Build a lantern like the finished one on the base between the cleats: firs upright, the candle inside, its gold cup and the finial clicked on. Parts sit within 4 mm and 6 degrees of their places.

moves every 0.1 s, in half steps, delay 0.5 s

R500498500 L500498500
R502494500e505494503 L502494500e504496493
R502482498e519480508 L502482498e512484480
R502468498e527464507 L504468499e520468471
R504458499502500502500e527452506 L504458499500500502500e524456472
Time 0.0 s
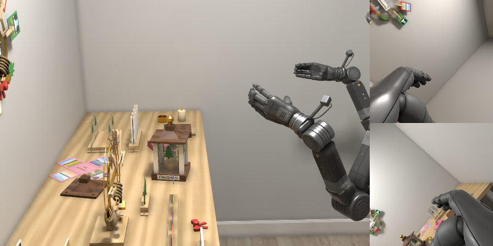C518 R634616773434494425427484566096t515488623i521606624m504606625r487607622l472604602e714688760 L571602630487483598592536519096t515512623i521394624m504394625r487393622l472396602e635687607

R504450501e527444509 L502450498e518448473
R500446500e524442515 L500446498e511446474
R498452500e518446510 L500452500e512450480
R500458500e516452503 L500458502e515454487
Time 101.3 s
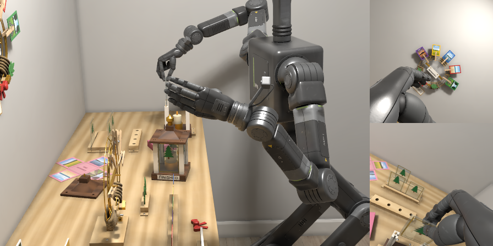C518 R479622774490598484401491505000t515539624i523551626m506553625r490543556l478542551e579555801 L505578565432482571563536569096t515512623i521394624m504394625r487393622l472396602e597656573

hold
R498504500
hold
Rt504518493i497488495m500495498
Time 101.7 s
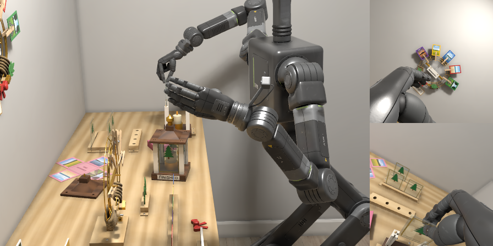C518 R479624773490599486401491507000t515539624i523551626m506553625r490543556l478542551e578554801 L505578565432482571563536569096t515512623i521394624m504394625r487393622l472396602e597656573

hold
hold
hold
hold
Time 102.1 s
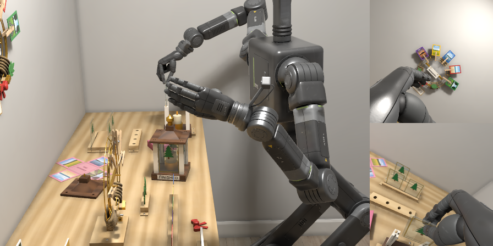C518 R479625773490599486401491507000t516539624i523552626m506552624r490543556l478542551e578554801 L505578565432482571563536569096t515512623i521394624m504394625r487393622l472396602e597656573

hold
hold
hold
hold
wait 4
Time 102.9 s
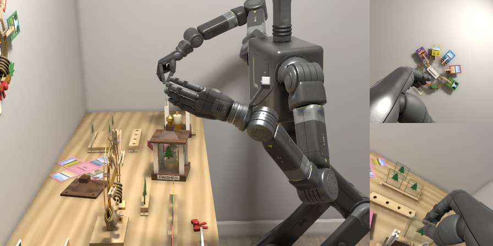C518 R479625773490599486401491507000t516539624i523552626m507553625r490543556l478542551e578554801 L505578565432482571563536569096t515512623i521394624m504394625r487393622l472396602e597656573

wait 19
R498494500
R498490500
R498486500
R498486500t503518493i498489495
R498490500
hold
hold
hold
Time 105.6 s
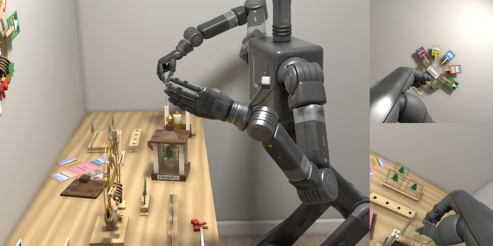C518 R479624773490599486401491507000t515539624i523551626m507553625r490543556l478542551e578554801 L505578565432482571563536569096t515512623i521394624m504394625r487393622l472396602e597656573

R496504497498500500500
R496506499496502499500
R498508500
R498508500500502500500
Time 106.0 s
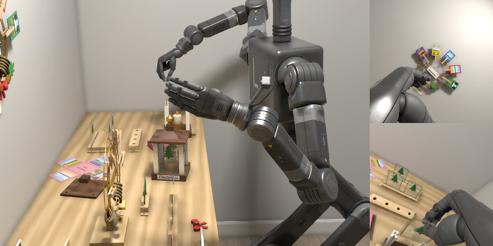C518 R479622774490599486401491507000t515539624i524551626m507553625r490543556l478542551e579554801 L505578565432482571563536569096t515512623i521394624m504394625r487393622l472396602e597656573

R498508498
R498508498
hold
hold
hold
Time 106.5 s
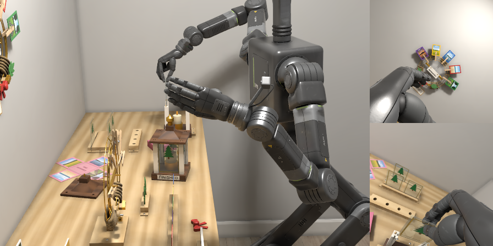C518 R479624774490598484401492509000t515539624i524551626m507553625r490543556l478542551e578554801 L505578565432482571563536569096t515512623i521394624m504394625r487393622l472396602e597656573

R498510500
R498522500
R496538497
R496550497
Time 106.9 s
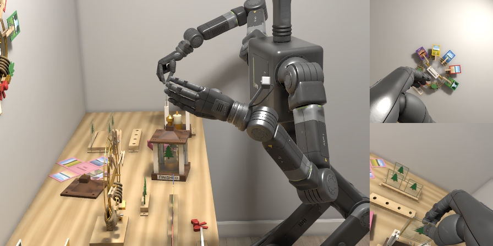C518 R479625774490598485401492509000t515539624i524551626m507553625r490543556l478542551e578554801 L505578565432482571563536569096t515512623i521394624m504394625r487393622l472396602e597656573

R498556500
R498558500
R498558498
R498556498t504518493i497490496m499493497
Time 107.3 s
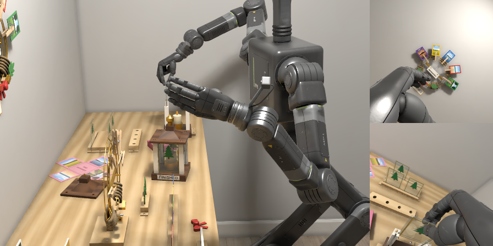C518 R479628774490598485401492509000t515539624i524551626m507553625r490543556l478542551e577555802 L505578565432482571563536569096t515512623i521394624m504394625r487393622l472396602e597656573

R498550498500502500500
R498540498
R498530500
R498520500t503514495i498492497m499495497
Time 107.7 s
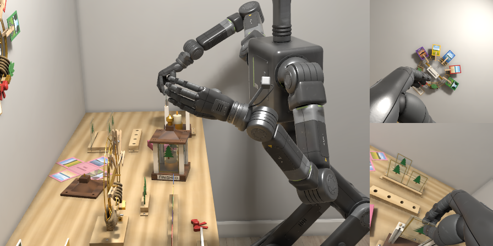C518 R478640774490598485401492509000t515539624i524551626m507553625r490543556l478542551e573560804 L505578565432482571563536569096t515512623i521394624m504394625r487393622l472396602e597656573

R498510498t501505499i499497499m500498499
Rt500499500i500501500m500501500
Rt500499500i500501500m500501500
Rt500498500i500502500m500502500
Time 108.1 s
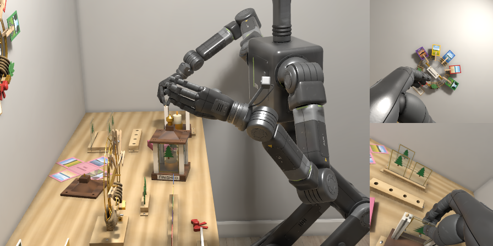C518 R478651773490598484401492510000t515539624i524552626m506553625r490543556l478542551e570567806 L505578565432482571563536569096t515512623i521394624m504394625r487393622l472396602e597656573

Rt500498500i500502500m500502500
Rt500494500i500507500m500505500r500499501l500499501
Rt500493500i500510500m500507500r500499502l501497503
Rt500495500m500506500r500498506l501498505
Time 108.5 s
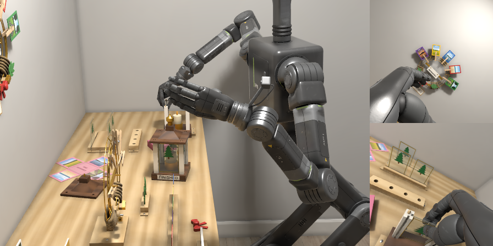C518 R478654773490598484401491510000t515538625i524552626m506554625r490543556l478542551e569569807 L505578565432482571563536569096t515512623i521394624m504394625r487393622l472396602e597656573

Rr500499504l500499503
Rr500499507l500501504
Rl500499504
Rr500499503l501499504
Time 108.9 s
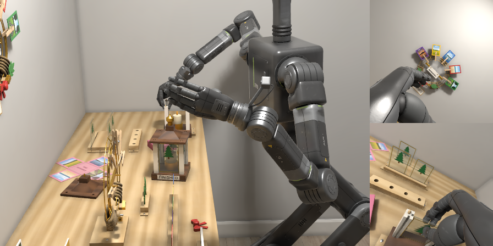C518 R478654773490598484401492510006t515535625i524555626m506557625r490543556l478542551e569569807 L505578565432482571563536569096t515512623i521394624m504394625r487393622l472396602e597656573

Rr500500502
Rr500500501
hold
hold
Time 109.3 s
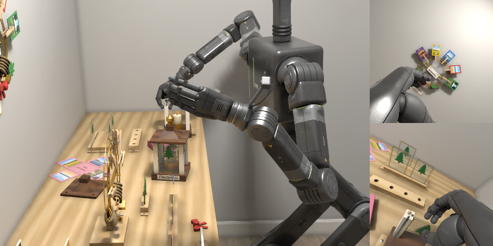C518 R478654773490598484401492510018t515530624i524564626m506563625r490541562l478540555e569569807 L505578565432482571563536569096t515512623i521394624m504394625r487393622l472396602e597656573

hold
hold
R500498500
hold
R500500500
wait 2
R498488498
